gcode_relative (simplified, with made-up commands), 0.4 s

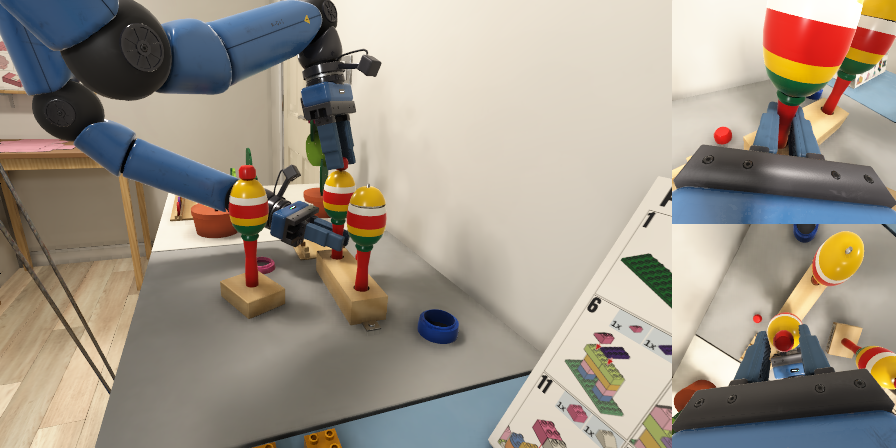R 560 67 225, 19 -18 -97, -70 -71 0, 38. L 563 65 78, 72 -67 -19, -69 -73 0, 18. Base. Camera 347 -535 339, 31 89 -34, 95 -31 4

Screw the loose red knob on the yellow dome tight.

T1 G91 G1 X-1.5 Y0.4 Z0.8 A9.4 B10.2 C20.8 S38.0
T2 G91 G1 X0.0 Y0.0 Z0.0 A0.0 B0.0 C0.0 S0.0
